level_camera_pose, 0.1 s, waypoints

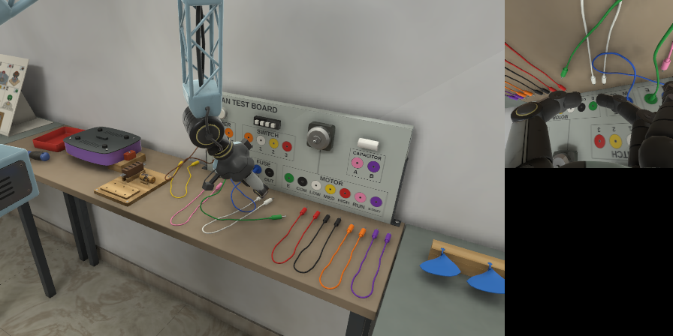R 14 510 884, 43 81 39, -61 -5 79, 23, tips 0 -24 158, 30 124 157, 0 22 161, -30 125 157. Camera 601, 1 45 89, 100 -2 0
R504627471543581539439495579023t500500500i500500500m500500500r500500500

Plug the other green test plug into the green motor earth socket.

R514630466553576538454488588023t500499500
